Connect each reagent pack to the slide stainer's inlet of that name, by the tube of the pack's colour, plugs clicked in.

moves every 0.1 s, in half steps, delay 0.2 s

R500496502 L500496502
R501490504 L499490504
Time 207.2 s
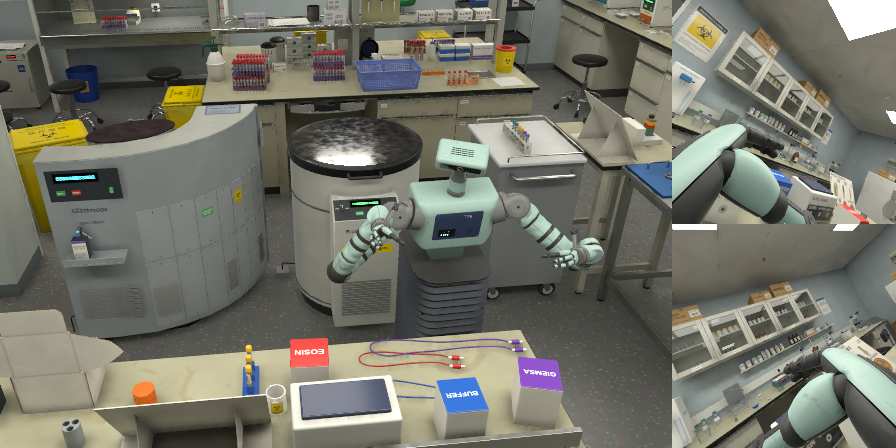C530 R542768676555511417422472444080t513490603i518589604m503590605e500834736 L671787681401507492495534594081t513510603i518411604m503411605e727840762

R499476506e508488500 L499476506e505472505
R498460509498500500500e515476505 L499460506498500500500e505450511
R498448511e516466507 L500448508e500440510
R500444508e518458498 L499444506e499440504
R500448502e520460498 L500448502e497442503
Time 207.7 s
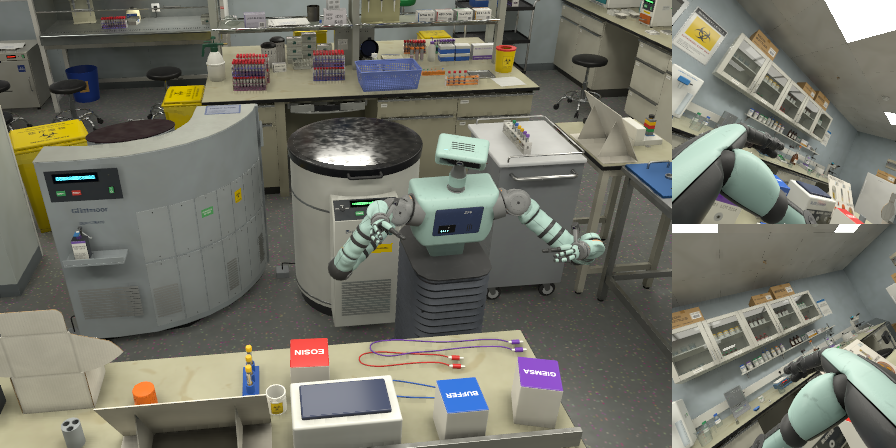C530 R542762676555511417422471444080t513490603i518589604m503590605e501830736 L671781682401506492495535593081t513510603i518411604m503411605e728834763

R500456498e519466502 L500456498e495448503
R500460498e519472504 L500460498e493454504
R500460500e521470502 L500460500e493454504
R500462502e523472503 L500462502e493456504
R500462502e527474500 L500462502e493458504
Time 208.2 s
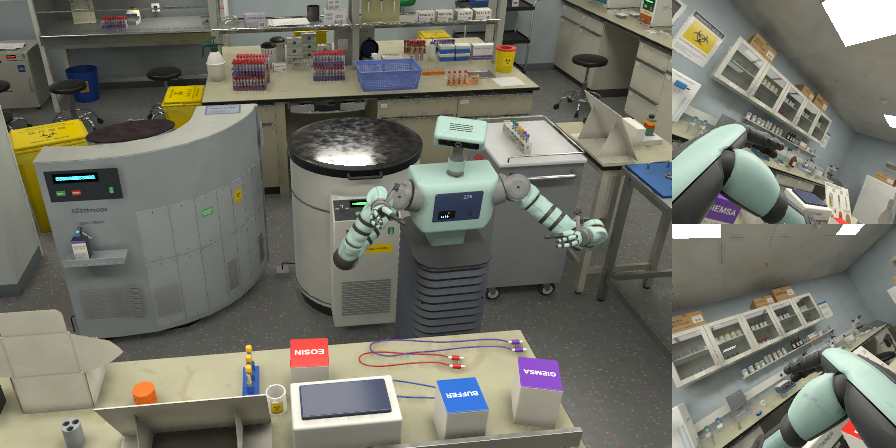C530 R542749676555511417422471444080t513490603i518589604m503590605e506819736 L671768682401506492495535594081t513510603i518411604m503411605e727819765

R500468500e531480501 L500470500e491462504
R502482498e532492505 L500484498e489474505
R502494498502500500500e525502501 L500494500502500500500e492490502
R500500500 L500498502e498498498
hold
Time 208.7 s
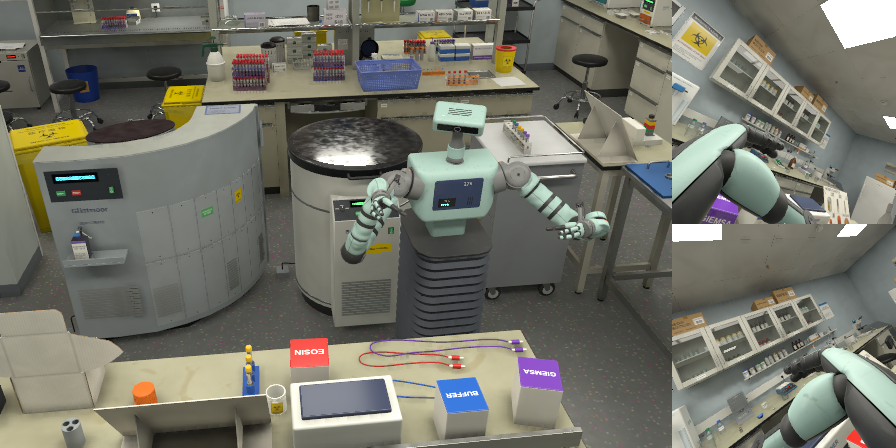C530 R542741676555511417422471444080t513490603i518589604m503590605e513814737 L671761681401506492495535594081t513510603i518411604m503411605e725808766

hold
hold
hold
Li499500500m500510501
Li497500500m500536490
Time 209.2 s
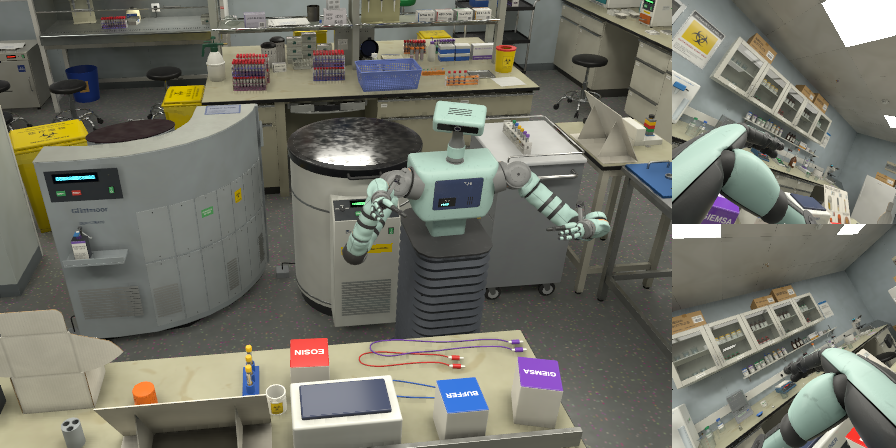C530 R542742675555512417422472444080t513490603i518589604m503590605e515814737 L671761681401507492495534594081t513510603i518411604m503411605e725808766

Li496500500m501549469
Li496500500m502537462
Lm501517471
hold
Lm500502494
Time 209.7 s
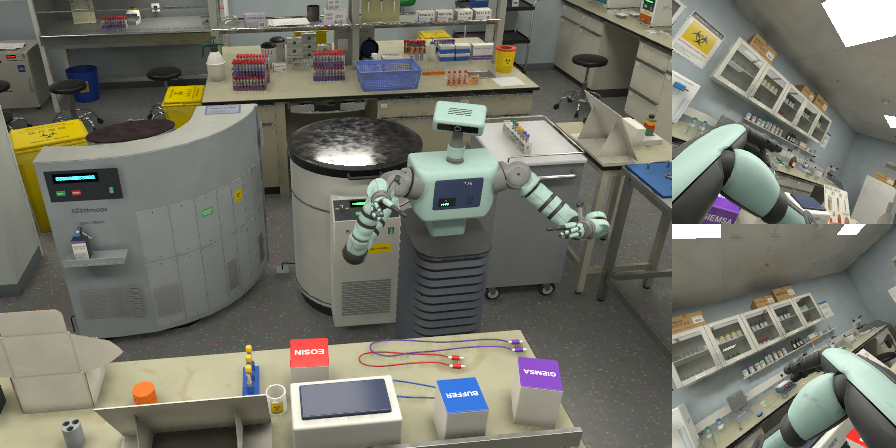C530 R542742675555512417422472444080t513490603i518589604m503590605e514814737 L671761681401507492495534594062t513510603i513411604m505461573e725808766

Lm500500496
hold
Ri498500500m500490501
Ri497500500m500463490
Ri496500500m501451469
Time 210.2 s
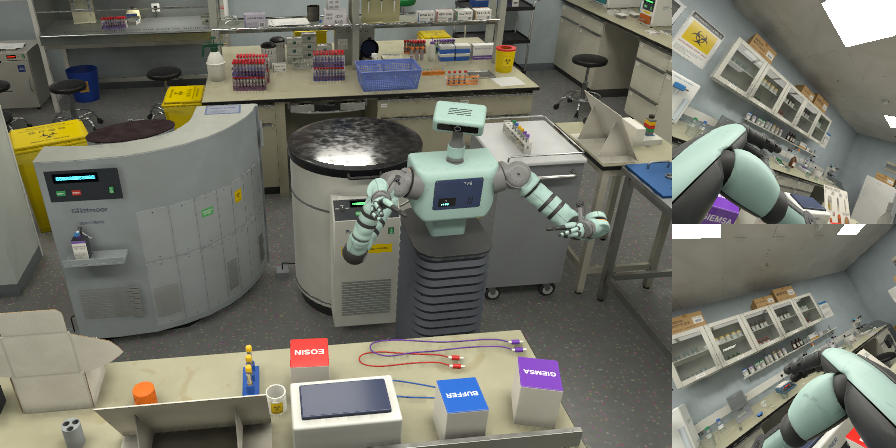C530 R542742676555512417422472444080t513490603i518589604m503589605e514814737 L671761681401507492495534594061t513511603i513411604m505463563e725808766

Ri497500500m502463462
Rm501484471
hold
Rm500498494
Rm500499496
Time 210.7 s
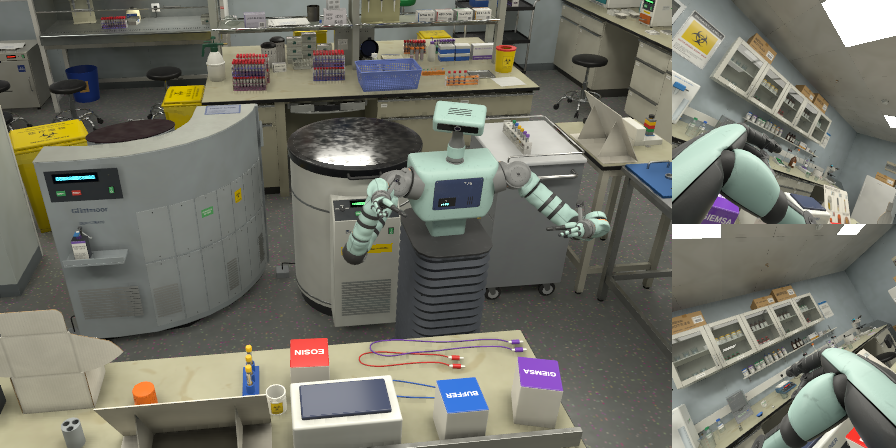C530 R542742676555512417422472444061t513490603i513589604m505538569e514814737 L671761681401507492495534594061t513511603i513411604m505463562e725808766

R499500504499498506500t500505501i499496501 L498506500501498494500t500495501i500509500
R502512508498490519500t500509500i499491499 L491524496502496479500t500491500i500515493
R502520510496484528500t500511496i500488495 L486536491503496467500t500489496i500515489
R500522510496482530500t500513489i500487487 L484538491504494462500t500487489i500511488
R500522510496482530500t500512487i500489488 L484538491504494464500t500488487i501509493
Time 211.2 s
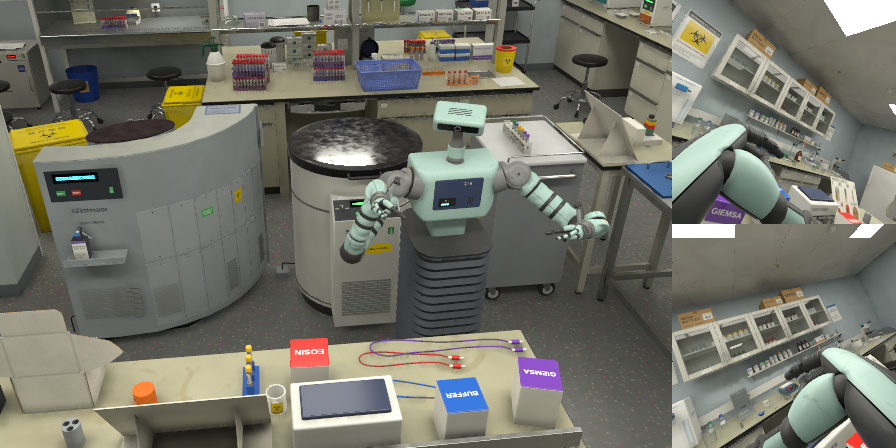C530 R542744676558516420428464441049t513496604i512581604m505536563e512815740 L670766680402517491497534594047t513504604i513425601m505463562e726807767

R502524510496482530500t500511490i500490492 L486540491504494464500t500489490i501508497
R504524509497482531500t501509496i501495499 L485540489506494462500t500490495i500503499
R502522510497482531500t500504499i501495498m500500499 L485540489506494462500t500498500i500502500
R502522510496482530500i500498500m500501500 L485540489504494464500t500493498i501510497m500500498
R502524510496482530500t500502499i500497499 L486540491504494464500t500498500i500502500m501500500
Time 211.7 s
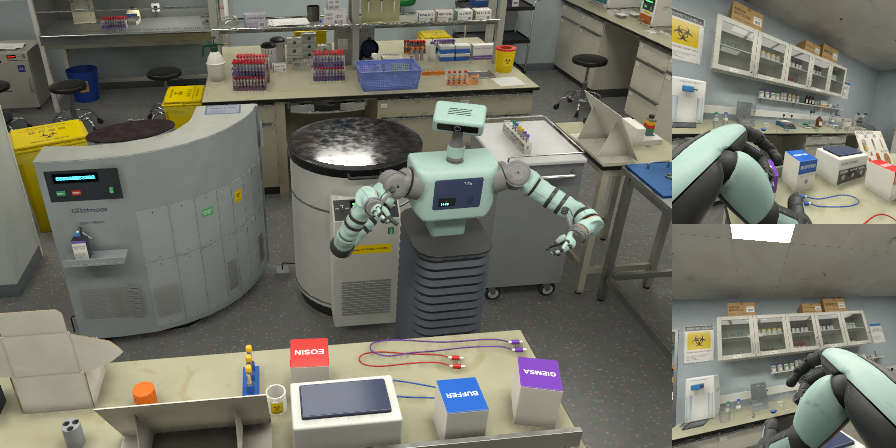C530 R543751678563530428450446433025t513513591i513565592m505536562e503816752 L667777677413547487502530595024t513487591i514437591m505463562e730798765

R504524509496482530500t501511497i502489497m500500498 L484540491504494464500t501494499i501505499m500500499
R504522509497482531500t500502499i500499500m501500500 L483540489504494462500t501500500i500496501m500500501
R504522509497482531500t500504499i500495499m501500500e478486519 L483540489504494462500i499497501
R505522511498482529500t500496501i499505502m500500501e483486516 L483540489504494464500i499497501
R506522509498482529500 L483540489504494464500
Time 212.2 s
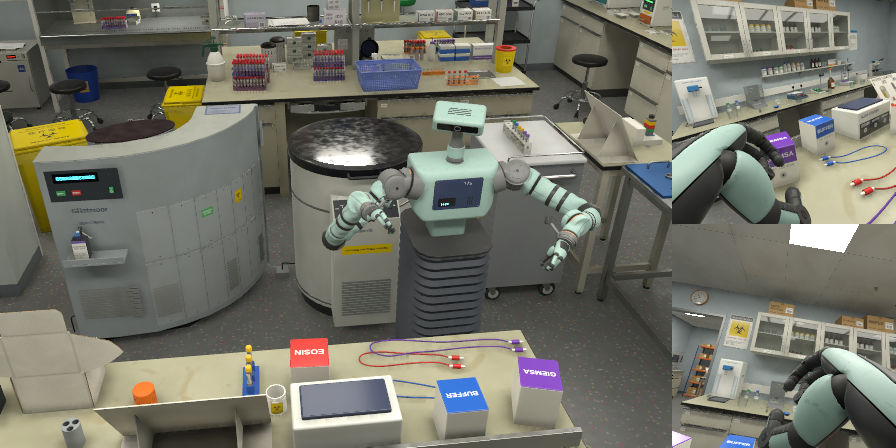C530 R544760681563548439483432429015t514520589i514558590m505537561e495814761 L662792673437577486507524597017t514481590i514441591m505463562e730791760

R506522509497482531500t500497501 L483540489504494464500
R505524511497482531500i500501500 L484542491504494464500
R505524511497482531500 L482542492504494464500
R507522511497482531500 L481542490504494462500
R506522509496482530500 L483544489504494462500
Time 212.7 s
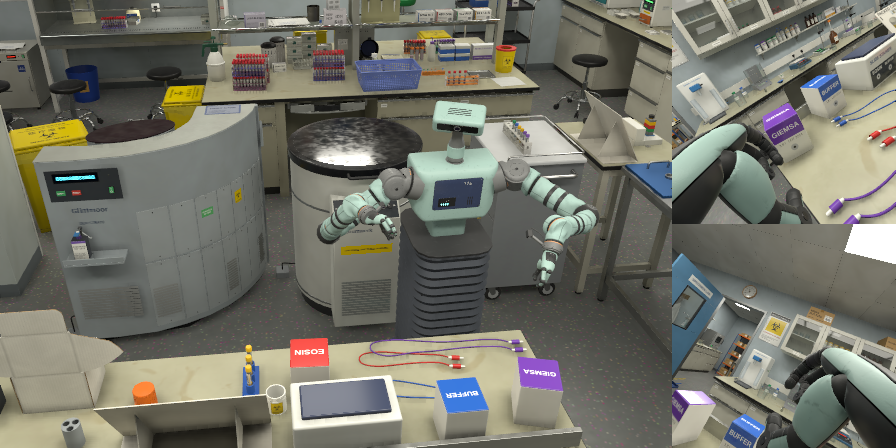C530 R545768683556564447515430431019t514517590i514562591m505537562e491809765 L659805669467594487508517598019t514483590i514439591m505463562e725788752

R506524509498482529500 L483544489504494464500
R508522510499482531500e492484493 L481544490504496464500
R508522510497482531500 L481542490504496464500
R507522511497484531500 L483542489502494465500
R507522511497484531500 L483544489502494465500
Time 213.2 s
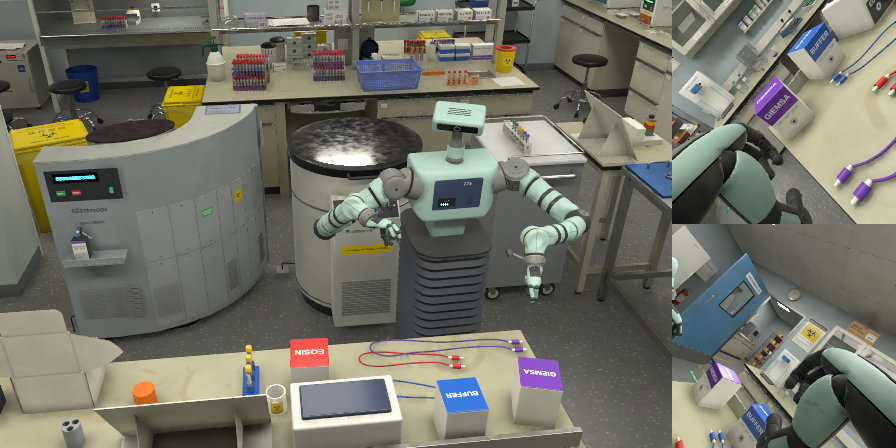C530 R546775685543577454547437438019t514517591i514561591m505537562e488805766 L655819666502600491508509599019t514483590i514439591m505463562e714788742

R509524512496482530500 L481546490504494464500
R509524512497482531500 L481546490504494464500
R508524510499482531500 L483546489504494464500
R506516509499486525500 L485546489504496464500
R503506505 L485544489503496467500
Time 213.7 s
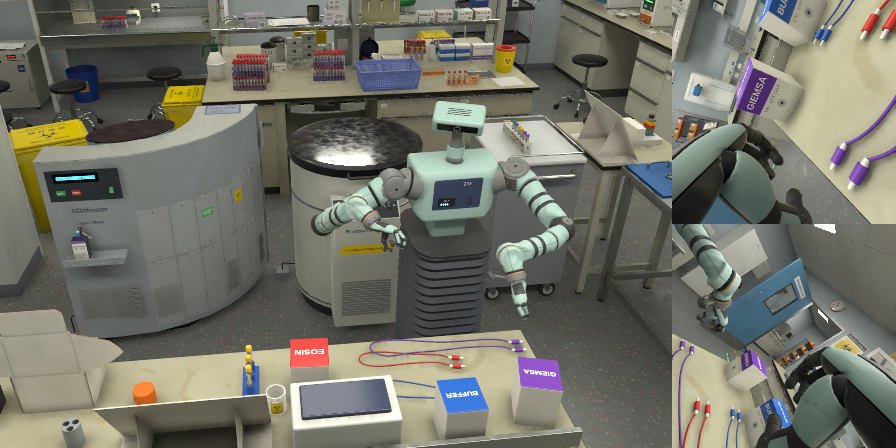C530 R547783688526586457573453450019t514517591i514561591m505537562e486800765 L651832662536593496504503600019t514483590i514439591m505463562e698790733

R503498503498498502500 L488534494502496473500
R503496503 L494514499
hold
L503498503
hold
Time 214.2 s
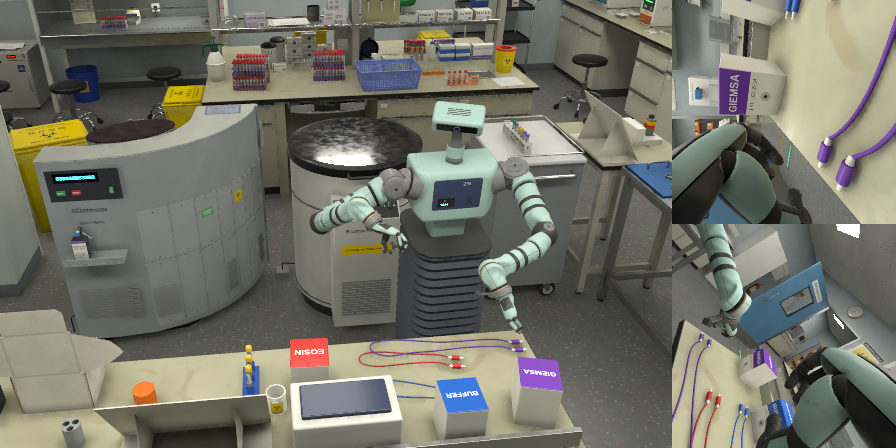C530 R548785688521588457578459454019t514517591i514561591m505537562e485798765 L648840660556583500501500600019t514483590i514439591m505463562e682793730

hold
hold
R501496504 L501494504
R503494505 L503494505
hold
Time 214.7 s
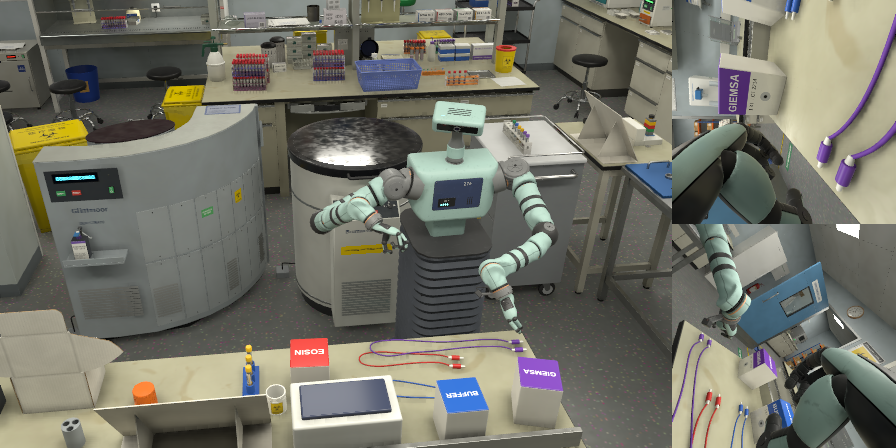C530 R548785688521588457578458454019t514517591i514561591m505537562e485798765 L648840660556583499502500600019t514483590i514439591m505463562e682793730

hold
hold
L499520504500496500500t500498500i500502500
L499546506498490500500t500497500i501503499
L500554508498490500500t500498500i500501500
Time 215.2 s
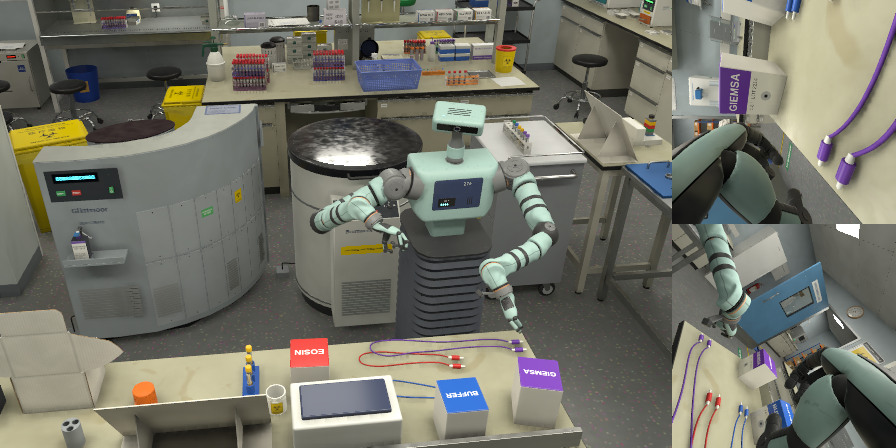C530 R548785689521588457578459454019t514517591i514561591m505537562e485797765 L648841660556583500501500600019t514483590i514439591m505463562e683793730

L500552510500492500500t500496499i501504499m500500499
L502544508t500500501i500500501m501500500
L501538506t500501501m500500501
L501528504498500500500m500500501
L501518504t500501500
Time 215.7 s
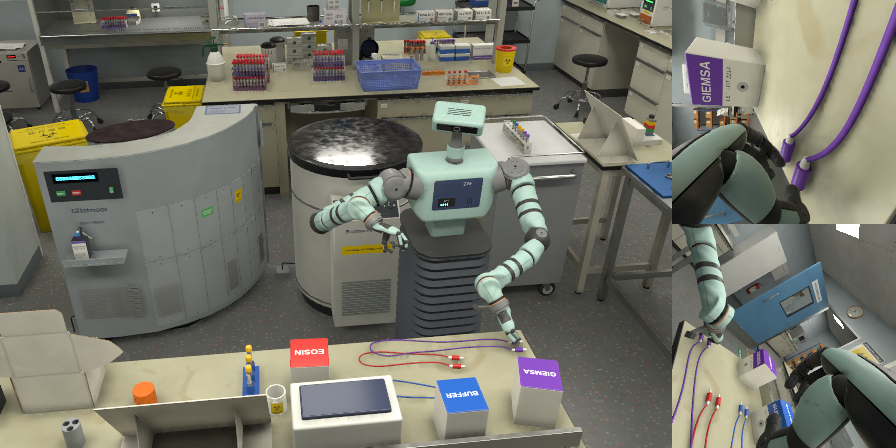C530 R548785689521588457578459454019t514517591i514561591m505537562e485797765 L648855662556583504494500600014t514479590i514442591m506463562e677799732

L503510503
L502502502i500499500
hold
hold
hold
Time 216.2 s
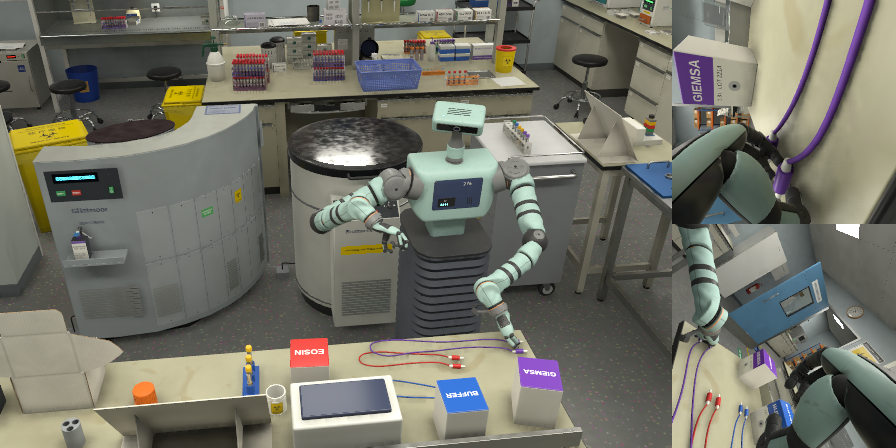C530 R548785689521588457578459454019t514517591i514561591m505537562e485797765 L648859662556583503494501600016t514481590i514441591m505463563e676801733

L504496501t501495500i501505500
L506494499
Li500505500
Li500505500
Lt500498500i500505500
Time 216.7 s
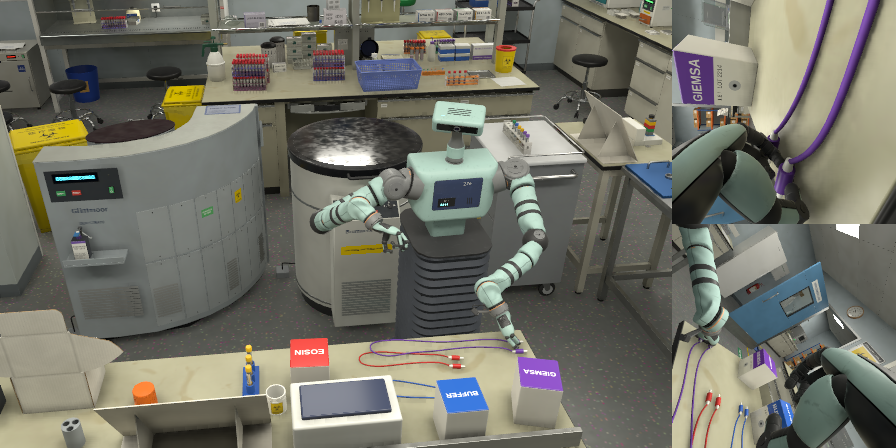C530 R548785689521588457578459454019t514517591i514561591m505537562e485797765 L649859661556583503494500600010t515477591i515445592m505463563e676801733

Lt500498500i501505500
Lt499500500i500501500
Lt501493496i502508495m500500498
Lt502484491i503515489m500500497
Lt503478487i504520485
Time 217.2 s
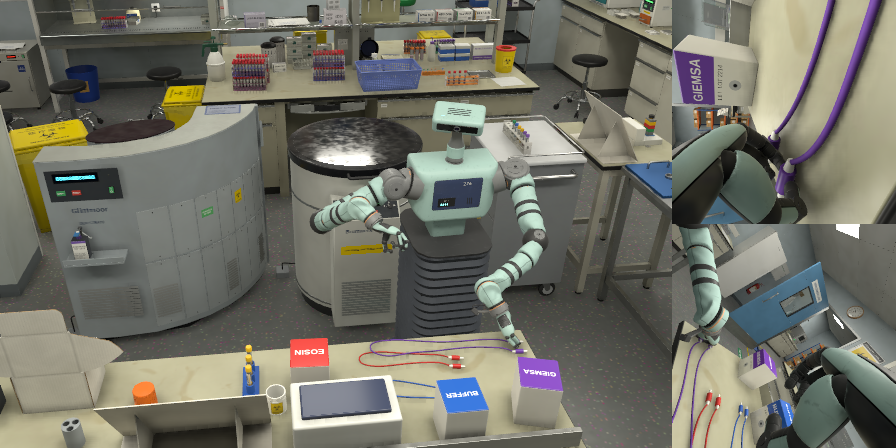C530 R548785689521588457578459454019t514517591i514561591m505537562e485797765 L649859661556583503494500600006t514475591i515449592m505463563e676801732

Lm500500497
Li504521486
R506498501500500502500 L501494504500502500500t502483492i503518489m500500497
R528502486502498508500e507490468 L499480504502510500500t502487494i503514492
R552508468503496512500 L497468505504520499500t501491496i502510494m500500497
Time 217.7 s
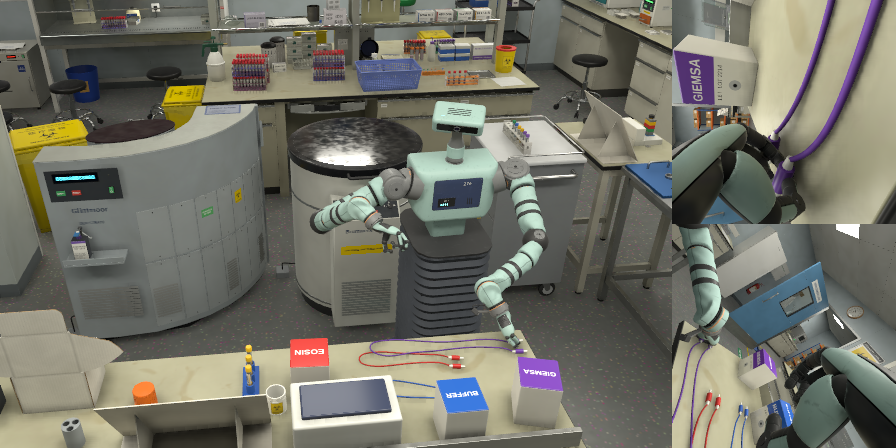C530 R548785689521588457578459454019t514517591i514561591m505537562e485797765 L649859661556583503494500600003t515472589i516451591m505463558e676801732

R572512453502496516500 L495470505504528499500e534476495
R580512447502496520500 L491474506506534499500t501490495i502511493m500500498
R586512444503494522500e555482400 L490474508506536499500t501487494i501514491m500500498
R586514444502494520500e572494400 L488476511506536499500t502485493i502516490
R588514445502494520500e582494406 L486478511508536500500t503483491i503517488m500499498
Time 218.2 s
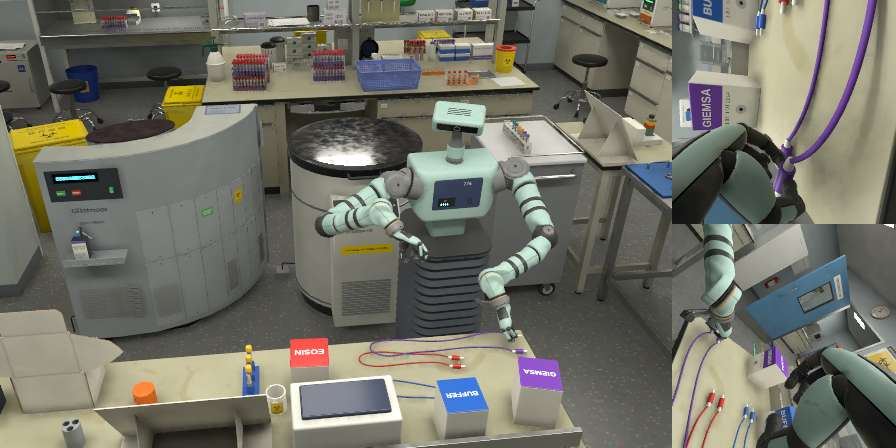C530 R564789677509591461585472456019t514517591i514561591m505537562e490791748 L646852662556582492519496598003t515473589i516451592m505463555e683797732

R588514445500494520500 L486478509508536500500t504481489i504519486
R588514445500496520500 L486478509506536499500t504479488i505520484
R588514445500496520500 L486480511506536499500t503479488
R588514444500494520500 L486480511506534501500
R588516444503494522500 L486480509506534501500
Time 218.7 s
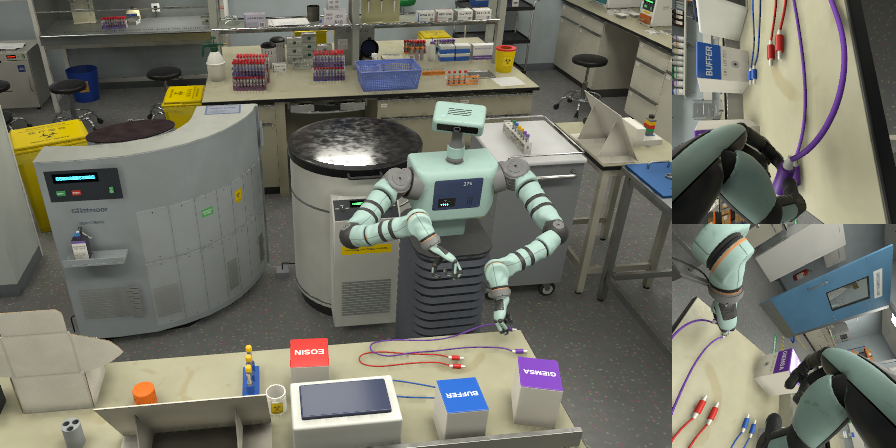C530 R587794661493593464591491460019t514517591i514561591m505537562e512788723 L642847664552582478551490585003t516473589i515451591m505462552e692791732

R586516446502494520500 L484480510506536499500
R583514449500494520500 L484480510506536499500
R576512454500496518500 L484480510506536501500
R565510461499496515500 L486480509506536501500
R554508467499496513500 L482480510506536499500
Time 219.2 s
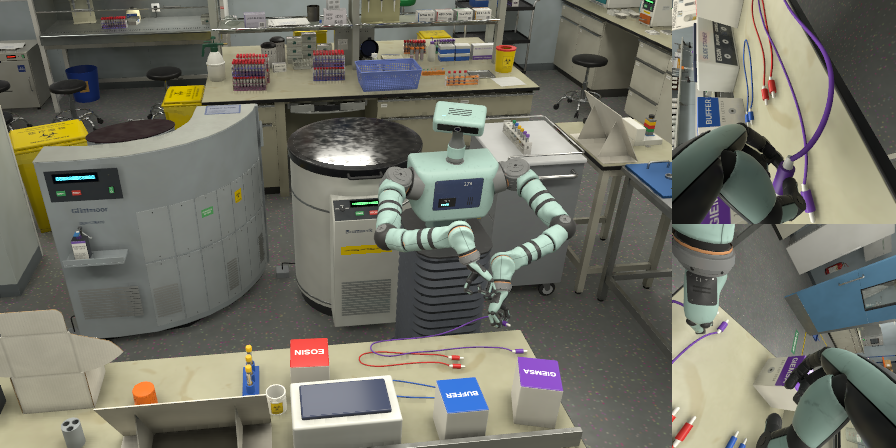C530 R609800645476591466593511465019t514517591i514561591m505537562e541781710 L637842665544583466577485563003t516472589i515451591m505462552e697786732

R541506474498498511500 L482480510506536499500
R522502489 L482480510508536498500
L484482510508536498500
R498498502 L482482510506536501500
L481480508506536501500
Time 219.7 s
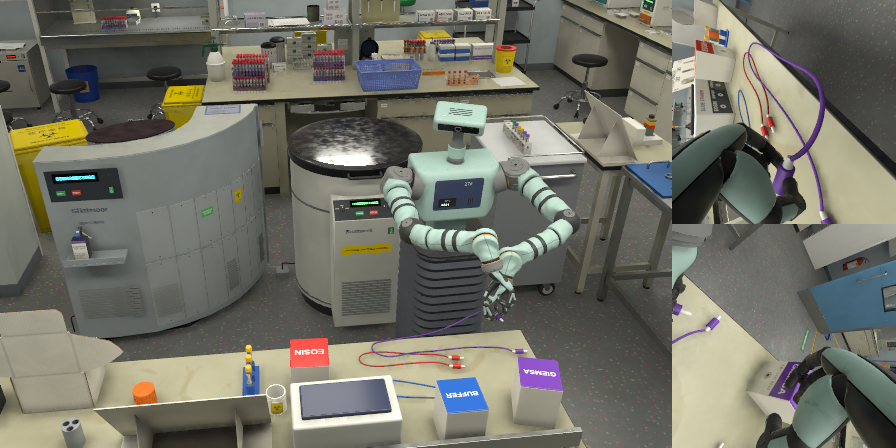C530 R620802638469589466592520467019t514517591i514561591m505537562e562775708 L632838667531585458593481532003t516472589i515451591m505462552e699781732

L483482508506536499500
L484482510506536499500
L484482510506536499500
L483482508506534499500
L489488507504522499500
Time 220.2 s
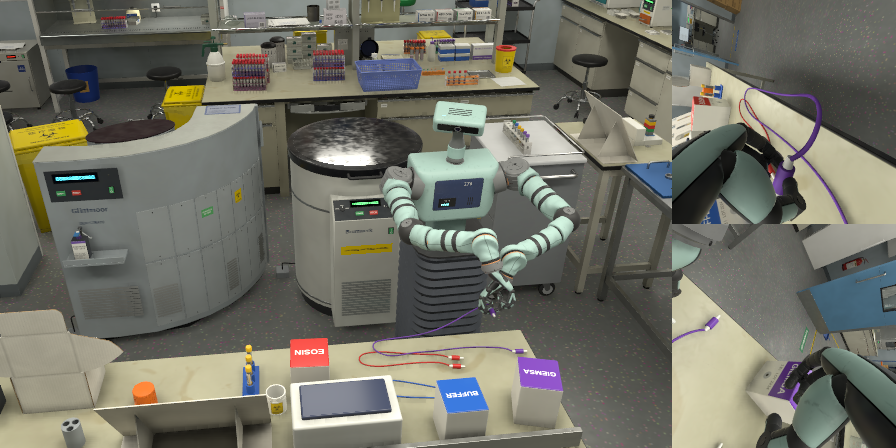C530 R620802638469589466592519467019t514517591i514561591m505537562e562775708 L627834669517588455598480497003t516472589i515451591m505462552e699778731

hold
hold
hold
hold
hold
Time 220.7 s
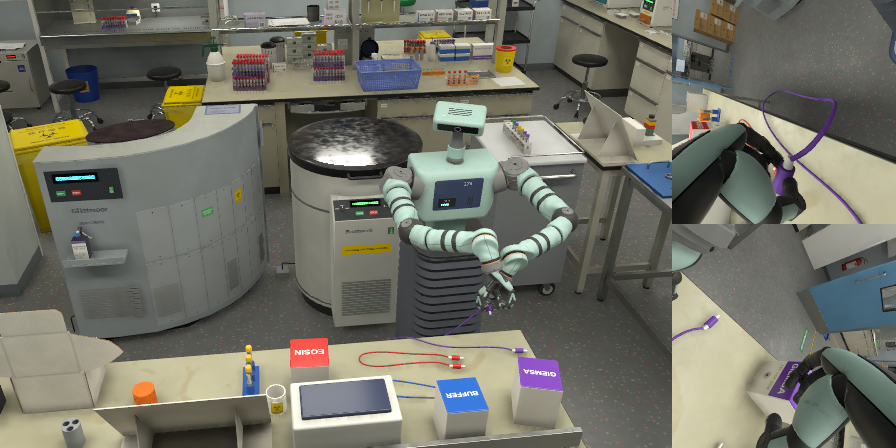C530 R620802638469589466592519467019t514517591i514561591m505537562e561775708 L625832670511589455597480484003t516472589i515451591m505462552e697778730

R497496505 L498496502
hold
hold
hold
hold
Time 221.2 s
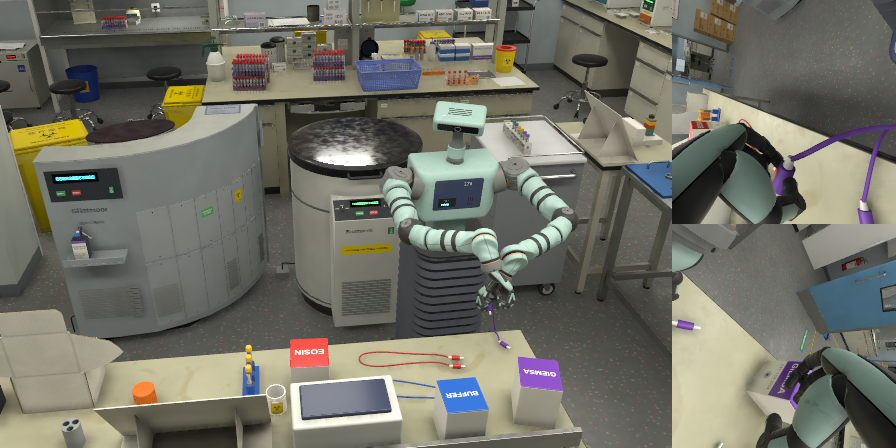C530 R620802638469589466592519467019t514517591i514561591m505537562e561775708 L625832670511589455597480484003t516472589i515451591m505462552e697778730

Lt502480489i505520483
B503501500
B511502500
R500498500 B521504500
B532507500
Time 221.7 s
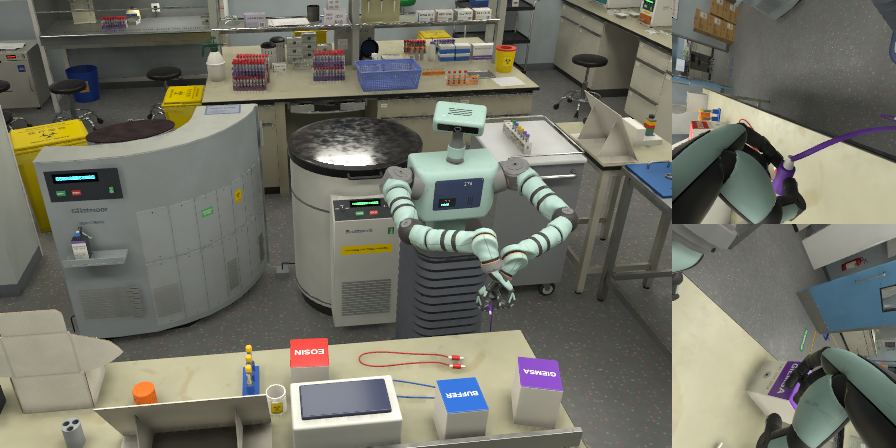C530 R620802638469589466592519467019t514517591i514561591m505537562e561775708 L625832669511588455597479484003t516472589i515451591m505462552e697778730

B541509500
B548511500
B553512500
B555512500
B553511500
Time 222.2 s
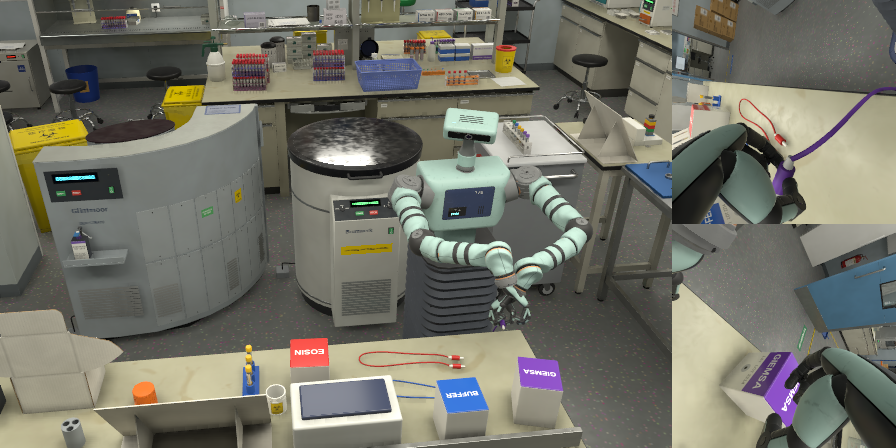C530 R628802616469589466592519467019t514517591i514561591m505537562e569775690 L633832648511589455597480484003t516472589i515451591m505462552e703779712

B550510500
B544510500
B536508500
B527506500
B516503500
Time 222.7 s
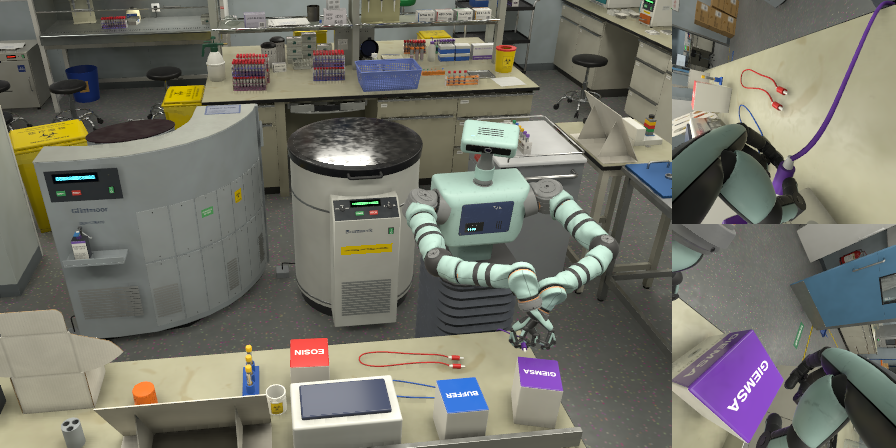C530 R637802590469589466592519467019t514517591i514561591m505537562e578775663 L642832622511589455597480484003t516472589i515451591m505462552e714778685

hold
hold
hold
hold
hold
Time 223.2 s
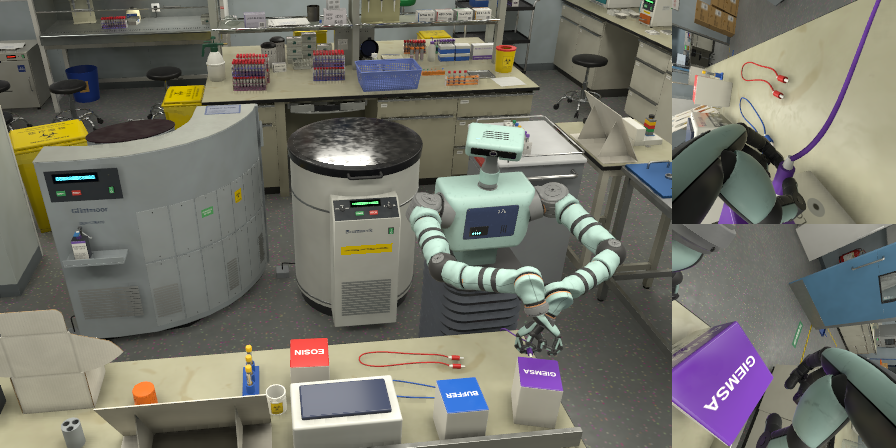C530 R639801586469589466592519467019t514517591i514561591m505537562e580775656 L644832618511588455597479484003t516472589i515451591m505462552e717778677

hold
hold
hold
hold
hold
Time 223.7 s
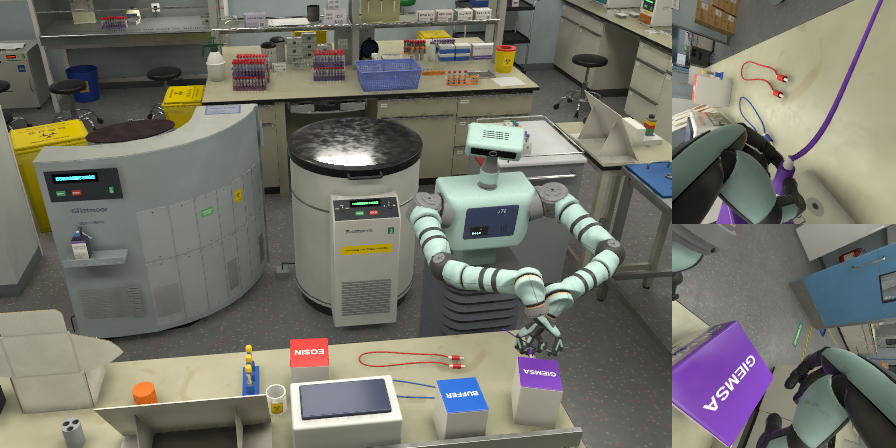C530 R639802585469589466592519467019t514517591i514561591m505537562e581775656 L644832617511589455597480484003t516472589i515451591m505462552e716778677

hold
hold
hold
hold
hold
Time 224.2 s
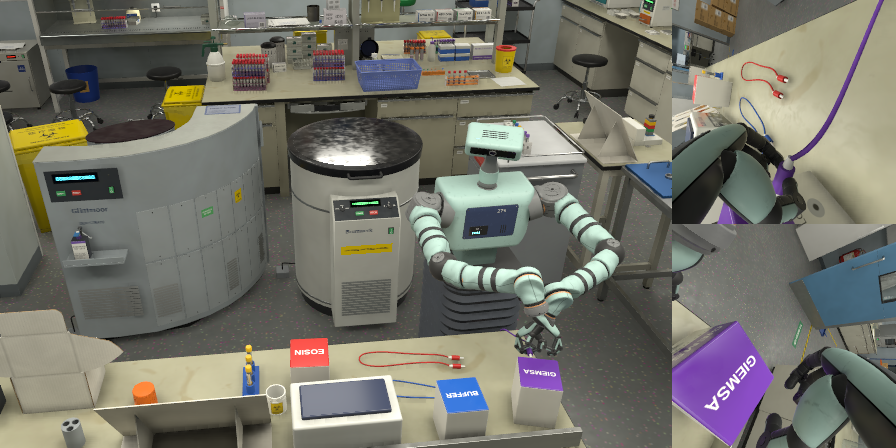C530 R639802585469589466592519467019t514517591i514561591m505537562e580775656 L644832617511589455597480484003t516472589i515451591m505462552e716778677

hold
hold
Lt502480490
hold
hold
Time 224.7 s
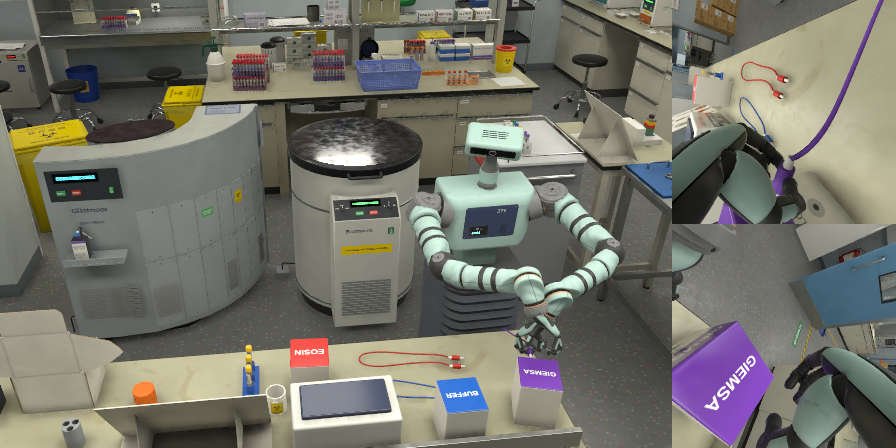C530 R639802585469589466592519467019t514517591i514561591m505537562e580775656 L644832617511589455597480484003t516472589i515451591m505462552e716778677

R498518502
R498540502
R498544500
R498534500
R498520502
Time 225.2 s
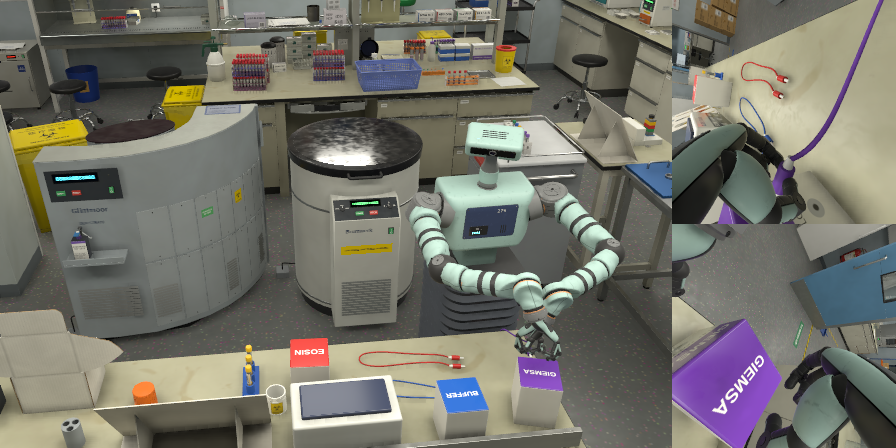C530 R639808585469589466592519467019t514517591i514561591m505537562e580778656 L644832617511589455597480484003t515473589i515451591m505462552e716778677

R499504504
hold
hold
hold
hold
